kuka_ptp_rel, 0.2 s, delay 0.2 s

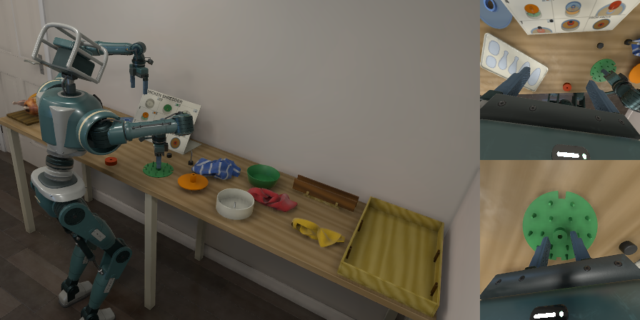R joints 102 33 -118 115 -90 66 -70, 383 -117 37, 0 0 -100, 50 87 0, 40. L joints 133 35 -109 90 -56 97 -129, 449 173 337, 0 0 -100, 0 -100 0, 110. Torso joints 406. Base. Camera -538 -1460 941, 67 58 -46, 70 -70 13

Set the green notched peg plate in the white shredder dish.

R: PTP_REL {A1 -0.22, A2 -0.06, A3 -0.13, A4 -0.08, A5 -0.25, A6 -0.17, A7 0.07}
